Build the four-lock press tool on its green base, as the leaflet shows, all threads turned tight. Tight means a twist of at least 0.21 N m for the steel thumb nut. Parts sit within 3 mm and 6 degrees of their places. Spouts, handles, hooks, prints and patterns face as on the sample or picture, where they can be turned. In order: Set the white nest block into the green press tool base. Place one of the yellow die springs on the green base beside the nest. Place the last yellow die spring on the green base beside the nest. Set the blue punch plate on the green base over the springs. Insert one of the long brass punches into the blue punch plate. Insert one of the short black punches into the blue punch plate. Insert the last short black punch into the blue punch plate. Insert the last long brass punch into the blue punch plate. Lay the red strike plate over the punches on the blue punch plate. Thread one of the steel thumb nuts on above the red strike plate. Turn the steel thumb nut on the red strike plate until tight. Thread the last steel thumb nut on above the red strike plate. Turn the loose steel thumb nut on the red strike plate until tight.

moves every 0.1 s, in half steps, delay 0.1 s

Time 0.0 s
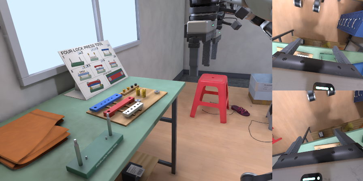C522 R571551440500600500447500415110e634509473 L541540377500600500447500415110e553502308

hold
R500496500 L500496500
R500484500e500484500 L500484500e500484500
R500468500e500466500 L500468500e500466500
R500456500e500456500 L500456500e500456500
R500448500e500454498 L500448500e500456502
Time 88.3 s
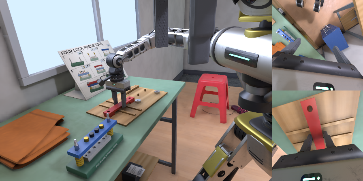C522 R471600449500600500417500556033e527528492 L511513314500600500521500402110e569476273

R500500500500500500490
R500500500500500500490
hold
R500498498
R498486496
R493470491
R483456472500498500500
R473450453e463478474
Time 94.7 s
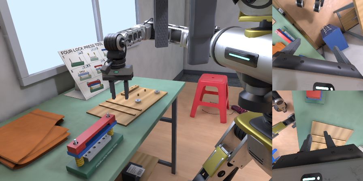C522 R479579425500600500401499511041e521521487 L511513314500600500521500402110e569476273

R536528593500482498500
R536530593500482500500
R535534591500480500500
R533536583502480500500
R530536573502482500500
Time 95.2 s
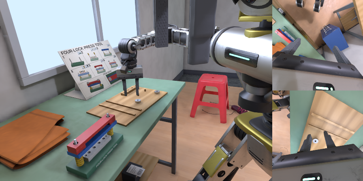C522 R489587450500600500400500493041e544530499 L511513314500600500521500402110e569476273

R522532558500482500500
R514528537500486500500
R506520519502490500500
hold
R500500502500500500500
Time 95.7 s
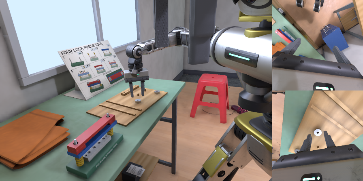C522 R493595461500600500402500480041e552532501 L511513314500600500521500402110e569476273

hold
hold
R500500498
hold
hold
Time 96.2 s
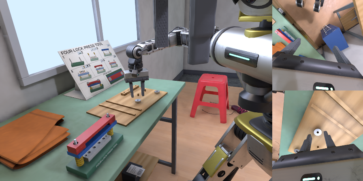C522 R493595461500600500402500480041e553532501 L511513314500600500521500402110e569476273

hold
R500518500
R500536500
R498540500
R498532500
R500518500
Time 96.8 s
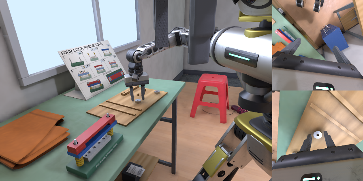C522 R493601461500600500402500480041e551532501 L511513314500600500521500402110e569476273

hold
hold
hold
R500500500500500500460
R500500500500500500460
